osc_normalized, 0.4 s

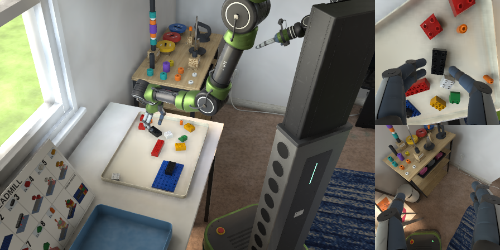R 512 -273 328, 72 1 -69, 1 -100 0, 126, tips 0 -75 146, 12 74 147, -12 74 147. L 458 383 56, -1 3 -100, 32 -95 -3, 43, tips 0 31 146, 12 -30 147, -12 -30 147. Base. Camera -812 876 1166, 69 -36 -63, -44 -90 4

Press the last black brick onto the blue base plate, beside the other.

[-0.002, 0.001, 0.001, 0.000, 0.000, 0.000, -1.00, 0.000, 0.000, 0.000, 0.000, 0.000, 0.000, 0.000, 0.000, 0.000, 0.003, -0.009, -0.059, 0.000, 0.000, 0.000, 0.31, 0.000, 0.000, 0.000, 0.000, 0.000, 0.000, 0.000, 0.000, 0.000, 0.000, 0.000, 0.000]
